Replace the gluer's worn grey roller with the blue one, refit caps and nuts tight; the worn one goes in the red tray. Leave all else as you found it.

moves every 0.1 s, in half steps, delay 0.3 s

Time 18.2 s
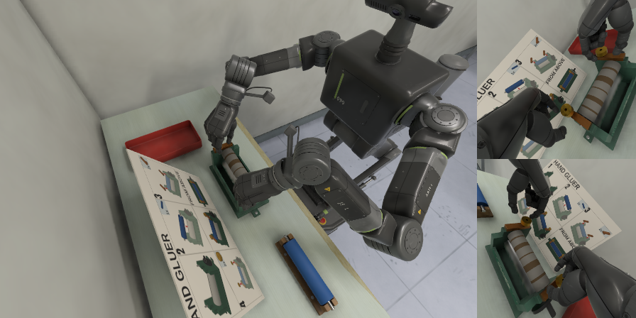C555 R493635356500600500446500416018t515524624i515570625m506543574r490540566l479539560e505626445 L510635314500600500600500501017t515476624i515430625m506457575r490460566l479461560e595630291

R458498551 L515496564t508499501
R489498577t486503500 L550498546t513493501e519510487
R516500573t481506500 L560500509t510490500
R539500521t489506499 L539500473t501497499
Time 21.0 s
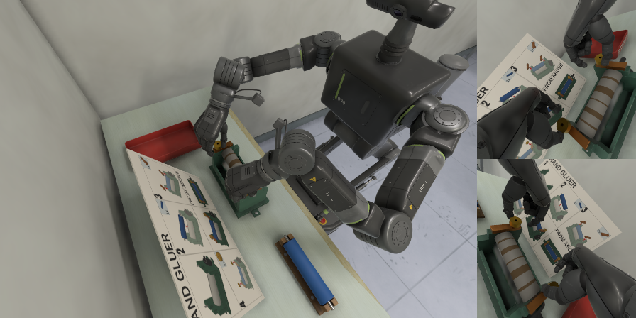C555 R486634355501600500447501415021t528520625i515569625m506543574r490540566l479539560e505625445 L506635321500600500600500501024t506483624i515431626m506457574r490460566l479461560e589629295

R553496480t498502500e502508480 L519496449
R560496471e503508472 L514498437t497502500
R547498461t501499500e502504461 L497500440
R509498446t501499500i502489499 L461498464i499508499
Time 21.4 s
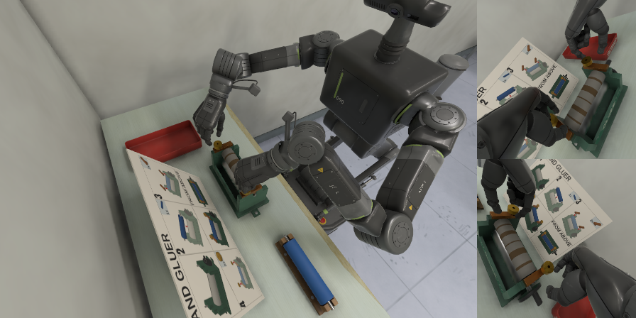C555 R486635366500600500446500416017t515525624i515569626m506543574r490540566l479539560e505626453 L512635325500600500600500501015t518474624i515431626m506457574r490460566l479461560e593631293

R471498453 L444496505i500503499
R455500489i500499500 L462498532i500501500
R451500520 L487500551
R444496530 L494496563i500499500
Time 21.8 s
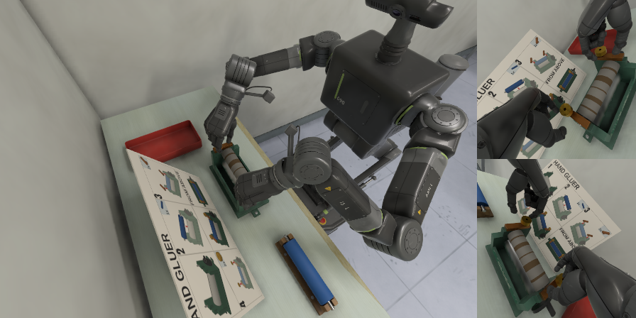C555 R493634357500600500447500415017t514525624i515570626m506543574r490540566l479539560e505627446 L511635315500600500600500501017t515476624i515430626m506457574r490460566l479461560e595630291

R456498542t492504500 L510498560t506496500
R488500561t491511499 L540498539t508490500e516508490
R527502551t495512499 L554502501t503494500
R547496516t499503500 L541496471t500499500
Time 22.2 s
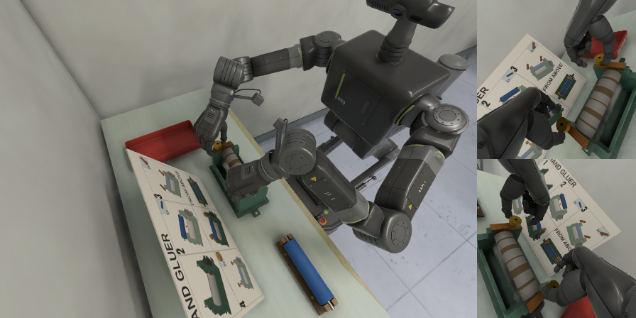C555 R485634356501600501447501415027t524514625i515569626m506543574r490540566l479539560e505625445 L506635321500600500600500501025t509484624i515431626m506457574r490460566l479461560e589629295

R554494484t500499500e502508482 L520496452
R559498473 L512498439
R544500462t501499500 L494502441t499501500i499506499
R508498446i502488499 L460498468i500509499
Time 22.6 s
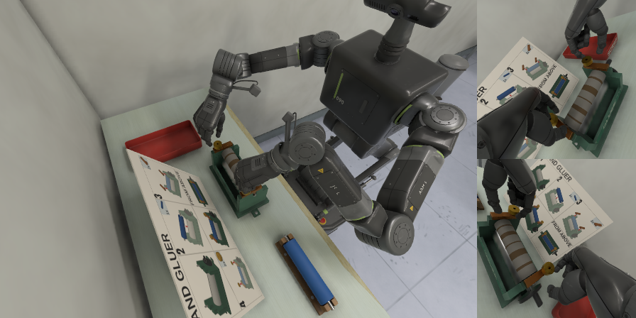C555 R486635365500600500446500416015t514526624i515569626m506543574r490540566l479539560e505626453 L512635325500600500600500501016t516475624i515430625m506456575r490460566l479461560e593631292

R470496452i501495499 L444494503i500503500
R456500487i500499500 L462498532
R468498521 L498498539i500499500
R489492539 L523492531
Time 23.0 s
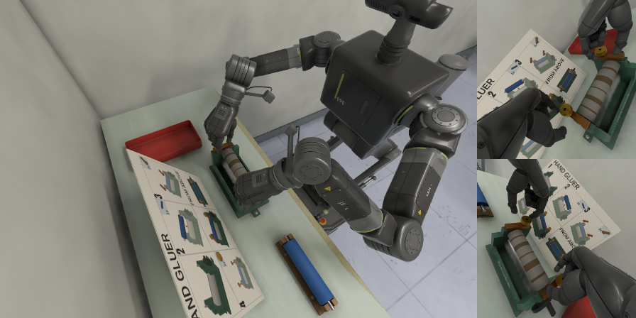C555 R493635357500600500447500416017t515524625i515570626m506543574r490540566l479539560e505626446 L510635315500600500600500501017t515476624i515431625m506457574r490460566l479461560e595630291

R499494534t494507499i500494500 L526494517t504498500i500505500
R502496520t496503499 L515496507i500504500
R503500505i500494500 L506500502i500505500
Rt500502499i500497499 Li500505500
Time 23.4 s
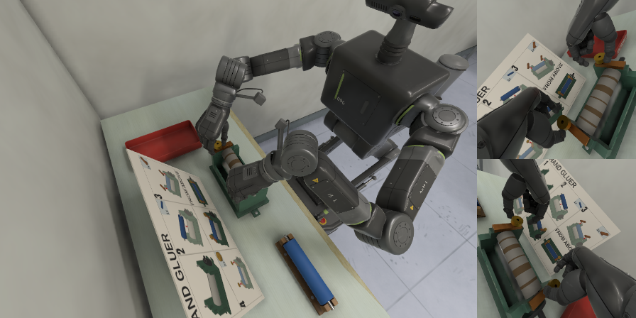C555 R487634357500600500447500415020t519521625i515569626m506543574r490540566l479539560e505625446 L508634320500600500600500501020t513479625i515431625m506457574r490460566l479461560e591629293

R502500501t501509499i501492498m500500499r500500499l500500499 L504500501
R503500503t501516497i502487496m500500497r500500497l500500497 L502500501t500499500i500501500
R503498503t502518495i503483494l501500497 L502500501t500494499i501505498m500500499r500500499l500500499
R502494501t501517495m500500497r500500497 L502494501t501488497i502511496m500500497r500500497l500500498
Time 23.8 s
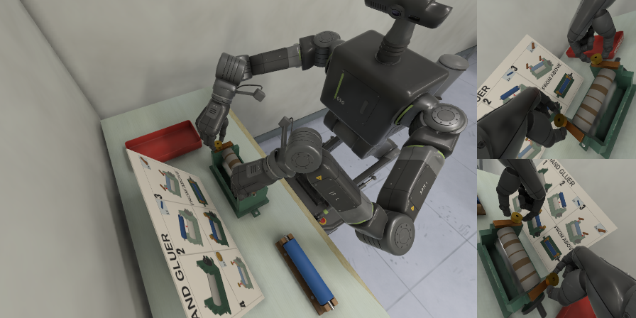C555 R487634360500600500447500416014t515525624i515563626m506543574r490540566l479539560e505625448 L509634321500600500600500501016t515477624i515436626m506457574r490460566l479461560e592630293

R502492501t501517495i503482494m500500497r500500497l501501498 L504490501t502483495i503516494l500500497
Rm500500497l501500498 Lt501484496i502516495m500500497r500500497
Rm500500497r500500497l500500498 Li502516495m500500497r500500497l501500497
R502494501m500500497l500500498 L502496501m500500497r500500497
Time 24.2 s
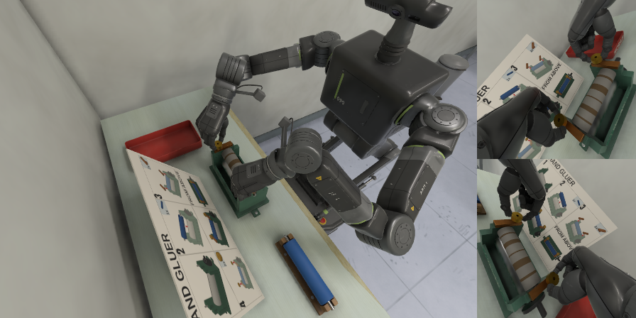C555 R487634360500600500446500416011t515527624i516563625m506544571r490540563l479539557e505625448 L509634321500600500600500501012t515474624i515437625m506456573r490460565l479461559e592630293

Rt502517495m500500497r500501497l500500498 Lm500500497r500500497l501499498
L502496501i503517494m500500497r500500497l500500498
R502492501m500500497l500501498 L502490501
R501484503r499501498 L503484499m500500497r500499498l500500498
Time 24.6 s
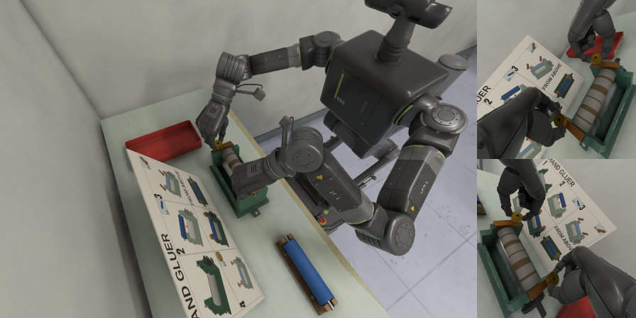C555 R487634360500600500447500415011t515527624i516563625m506544567r490540560l479540554e505625448 L509634321500600500600500501011t515473624i515437625m507456570r491460561l479461555e592630293

R498478512500502500500 L507478492500498500500
R494478530500504500500m500501499r500501499l500501499e500498513 L513478479500496500500m500500497r499499498l500499499
R484486562500510500500 L528488448500490500500
R475500589500514500500r500502499 L538502424500486500500
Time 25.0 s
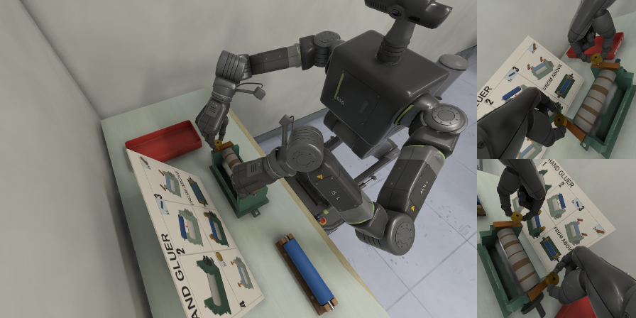C555 R487632360500600500447500415011t515527624i516563625m507544564r490541557l478541552e504624448 L509632320500600500600500501011t515473624i516438625m507456566r491460558l479461553e591629293

R471526594500516500500 L541534421500484500500m500499499r500498499l500499499
R473552582500516500500 L536558436500484500500
R476582559502516501500 L528586453501484498500
R480598542502514501500e525550552 L520598465500486500500
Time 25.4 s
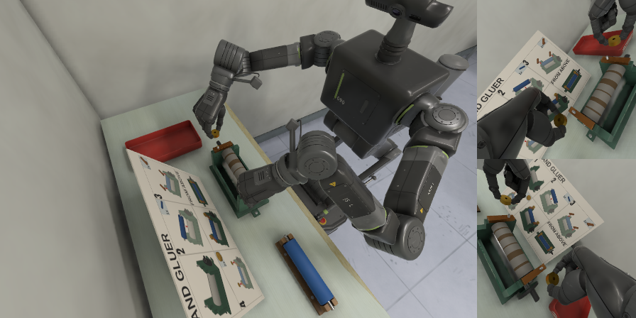C555 R484630370500600500442500419011t515527624i516563625m507545563r490542556l478542551e505624456 L514630311500600500600500507011t515473624i516438625m507456563r490459557l479460552e597628289

R490608524e527554539 L513606479500490500500
R496608511500504500500 L507606492
R501590504 L504586499
R502568501t503517495 L502564501
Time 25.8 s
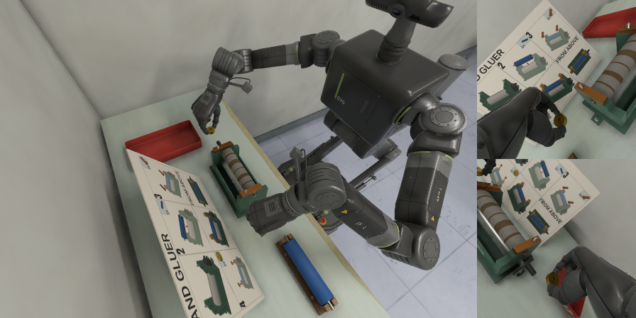C555 R479645383500600500433500425011t515527624i516563625m507545563r490543556l478542551e508632470 L519646301500600501598500518012t515473624i516438625m507455563r490457556l478459551e609637286

R502538501 L502532501e510508501
R502518501 L502516501
hold
hold
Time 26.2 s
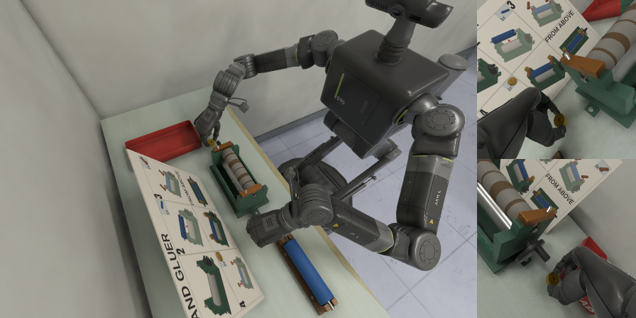C555 R478663385500600500432500427011t515527624i516563625m507545563r490543556l478542551e513640475 L520664300500600501598500520012t515473624i516438625m507455563r490457556l478459551e615645287

hold
Rt501513497i501487496 Lt501488497i502512496
Rt500504499i500495499 L502494501t500496499i500504499
R502494501t500499500i500501500 Lt500501500i500499500
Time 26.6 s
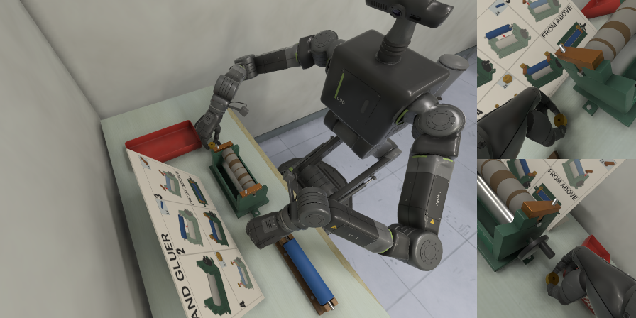C555 R478666385500600500432500427011t516527624i516563625m507545563r490543556l478542551e513641476 L520666300500600500598500519012t515473624i516438625m507455563r490457556l478459551e616645287

R502490501t500499500 L502490501t500501500i500499500
R502480501498500499500t500498500i500502500 L502482501t500502500i500498500
R501466503495502496500t500498500i500502500 L502466501504498501500t500502500i500498500
R503442505485506489500t500495500i500507500m500500502r500499501l500499501 L504442499517494506500t500505500i500493500m500500502r500501501l500501501
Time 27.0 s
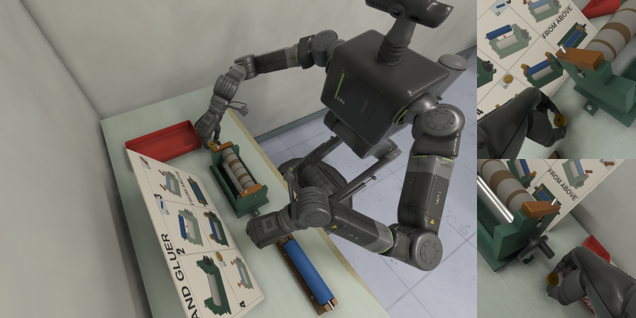C555 R478666385500600500432500427014t516526624i516564626m507545563r490543556l478542551e513641476 L520666300500600500598500520014t515475624i515436625m507455563r490457556l478459551e616645287

R504422508473510479500t500490500i500512500m500499506r500499502 L507422498532490513500t500510500i500487500m500501506r500503503l501502503
R504410506463514471500t500485500i500516500r500498506l501498505 L509412499545486517500t500515500i500483500m500502507r500502506l500502505
R506410500458516467500t499483500i499517500m500500506r500499504l501499504e503498511 L509412505551484519500t500517500i500482500m500501507
R511420487458516467500t499483500i499516500m500500506r500497504l501498504e503508499 L507418517551484517500t500516500i500484500m499500505r500500503l500500502
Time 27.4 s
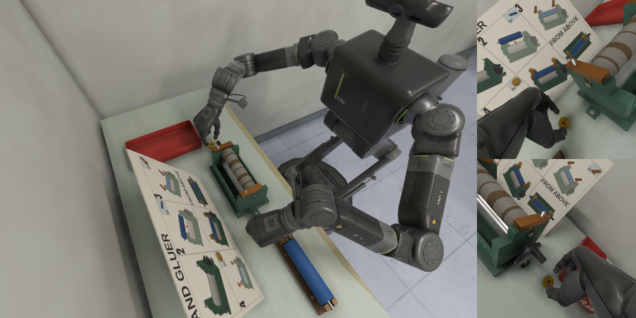C555 R478658385505600494430499429020t516522624i516569626m507545564r490543556l478541551e513639476 L520658300497600508598501522020t515478624i515431625m507455564r490458557l478459552e615643286

R516428470456516467500t500490500r500499505l500500504 L503424530551484517500t500509500m499500504r500500502l501500502
R520436458457516465500t500496500i500505499l500500504 L499434542553484520500m500500502r500500502
R523446455457516465500r500501503l500500502 L495446547553484520500r500500502
R526480452456516467500l500500501 L488482549551484519500r500500502l500500502
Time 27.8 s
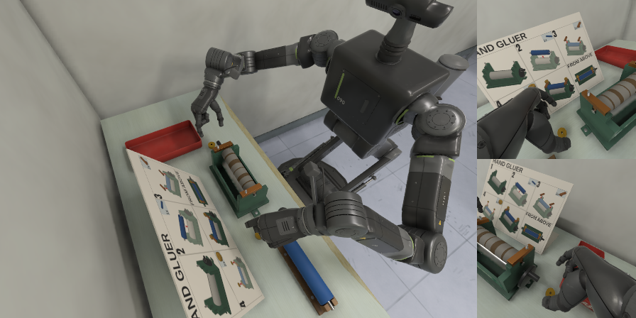C555 R480641382523591466422496437050t515502625i515591626m507544572r490540562l479539556e513638479 L521641303483591538594503533050t515498624i515409626m506457572r490460562l478461556e617642285

R529516451459516470500m500500501r500500501 L481516551549486518500r500500502
R528536454468512477500 L480536548538488513500
R523534463480508485500 L483534539523492508500l500500501
R516526476 L487524525
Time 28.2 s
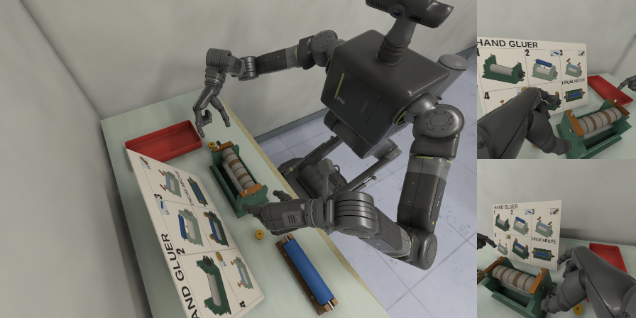C555 R485633372537569438415498447053t515500625i515593625m507544574r490540566l478539559e514642475 L518633313467569564590502545053t515500624i515407625m506457574r490460565l479461558e618648288

R511516485t500502500i500496500 L492518516504500501500t500496500i500503500
R507508492t500504500i500494500 L497506508t500494500i500505500
Rt500504500i500494500 L501504504
Rt500504500i500494500 L501500504t500495500i500505500
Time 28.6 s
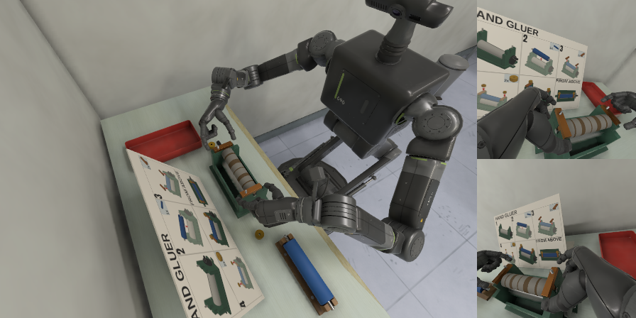C555 R489639365540557429413500451053t515500625i515593625m507544574r490540566l478539559e519652474 L515639320460557572587499549053t515500624i515407625m506457574r490460566l478461560e619658295

R502500501t500504500i500494500 Lt500495500i500505500
R503500499t500504500i500494500 L499500502t500499500i500505500
Rt500500499i500499500 L499500502i499500500
R503500499t500510500i501489500m500500499r500500499l501500499 Lt501488500i501510500m500500499r500500499l501500499
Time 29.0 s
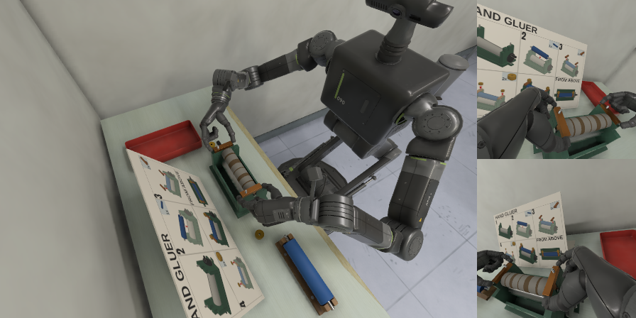C555 R490640364540557429413500451044t515505625i515585625m507544574r490540566l478539559e520653473 L514640321461557572588499548044t515494624i515413625m506457574r490460566l478461560e619659296

R503500499t501521499i502479498m500500497r500500497l501500497 L501500503t501476498i501521498m500500497r500500497l501500497
Rt502530497i503471495 L501500503t502469495i503529495
Rm500500497r500500497l501500497 Lt502470496m500500497r500500497l501500497
Rt501531496i502470494m500500497r500500497l501500498 Lt502469495i503530494m500500497r500500497l501500497
Rm500500497r500500497l500500498 Lm500500497
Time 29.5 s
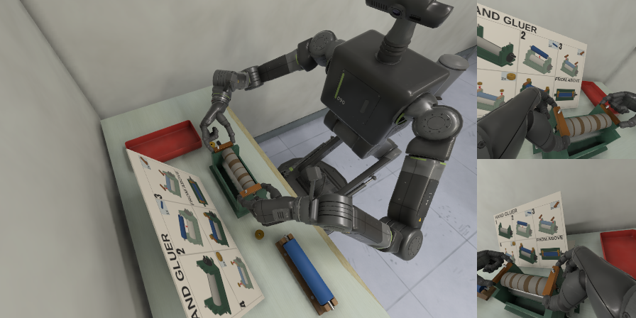C555 R490640364540558429413500451041t515507624i515583625m507544573r490540565l479539558e520653473 L514640321461557572588499548040t515492624i515416626m506457573r490460565l479461558e619659296

Rm500500497r500500497l500500498 Lm500500497r500500497l500500498
R502496501 L499494502
R502490501t502530495m500500497r500501497l500501498 L499488502m500500497r500499497l500499498
R502480501 L501478503
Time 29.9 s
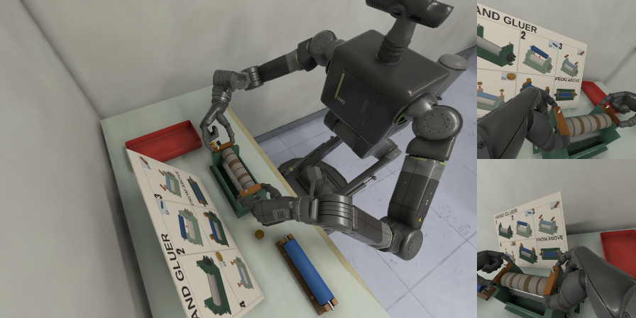C555 R490640364540557429413500451040t515508625i515582625m507544569r490540561l479539555e520653473 L514640321461557572587499548040t515491624i516417625m506457569r490460561l480461555e619659296

R502466501t503530495m500500497l500501498 L502466501
R504458501m500500497r499501499 L502458501t503469495m500499498r499499499l500499499
R504458501e488488485 L502456501499500502500
R504466512506498506500 L511464497492502499500
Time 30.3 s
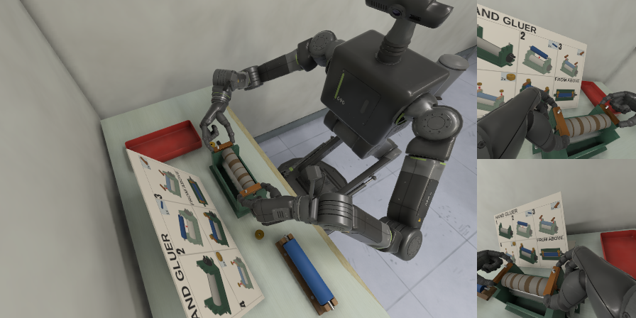C555 R490639364540558429413501451040t514508624i514582625m507544566r491541558l479540553e519652473 L514639321461557572588499548040t514492624i515417625m507457565r491459558l479460553e618658296

R507474530516494516500m500501499r500501499l500501499 L530474493478506497500t504469495i502529495m500499499r500499499l500499499
R513484551527488528500 L549484487463510492500
R518492567534484537500 L565492482449514489500
R521498576541484543500 L572496480443518487500
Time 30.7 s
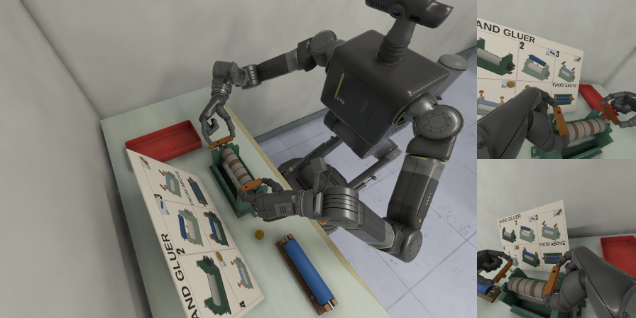C555 R490632364540559430413500451040t515508624i514582625m507544563r490541557l478540552e517649471 L514632321461558571588500548040t514491624i516417625m507456563r490459557l479459552e616655294

R522500579542484544500 L575500478439518486500
R522502575542482544500 L571504483441518487500
R523506571543482542500 L568510487441516487500
R527522558543482542500 L558528496442518485500
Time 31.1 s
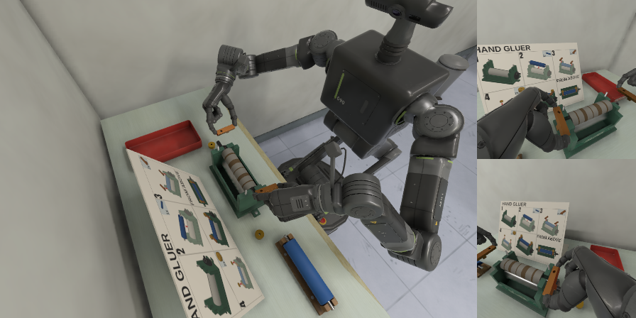C555 R492631377529580448419492443041t515508624i514582625m507545562r490542556l478541551e514640479 L526631317471580552592508539041t516491625i515417625m506455563r490458556l478458551e621646287

R532544538542484544500 L543546510439518486500
R535562520542484544500 L531564521441518487500
R539572511542482544500t501530496r500501500 L525570527441516487500
R538576506544482544500 L523574527441516487500
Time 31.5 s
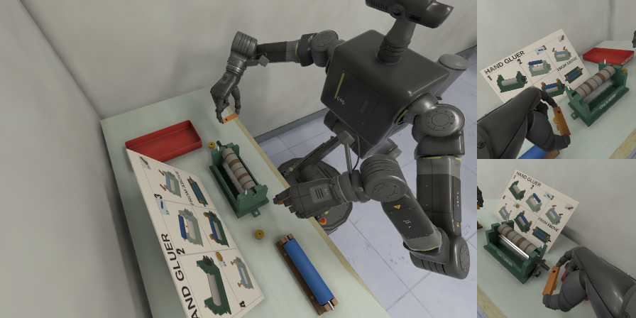C555 R496634392507597476429488431041t515508624i514582625m507545562r490542556l478541551e514632487 L539634313483597518596512524041t516491625i515417625m506455563r490458556l478458551e627639281

R534578505542484544500 L520574523441518487500
R525578502541484541500 L515576518443518487500
R518578497540484539500e491514463 L508574515445516488500
R509566497532488532500e489500471 L503564509457512490500
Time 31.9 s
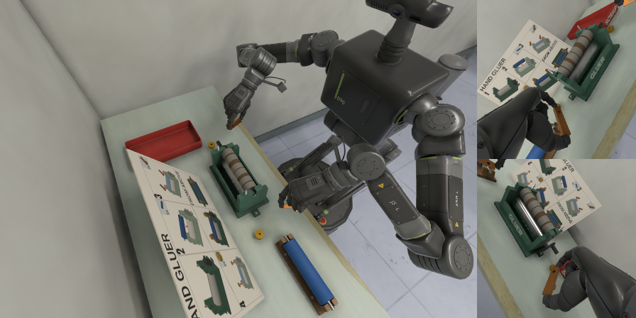C555 R502648396478597504442490419041t515508624i514582625m507545562r490543556l478541551e514633486 L545648316492598480599509508041t516491625i515417625m506455563r490458556l478458551e626639282

R505544497518492521500e490492484 L501542504475506494500
R502524501e495492496 L502524501488502498500
R502510501e496490501 L501512503t500469495r500499499
R499504502500500500500t500530496i504470494e497490501
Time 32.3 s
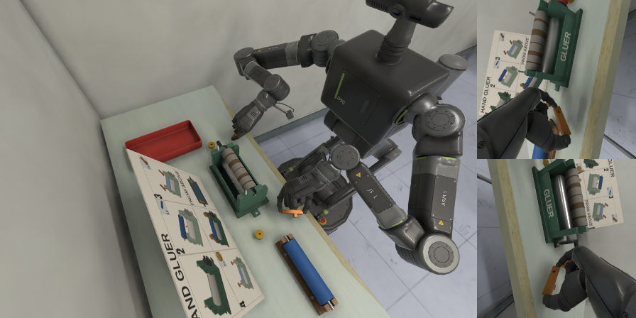C555 R504663396452584524452498412041t515508624i514582625m507545562r490543556l478541551e512636479 L547663317496585447600502495040t516491625i515417625m506455563r490458556l478458551e622644285

hold
hold
R502498501
L502498501
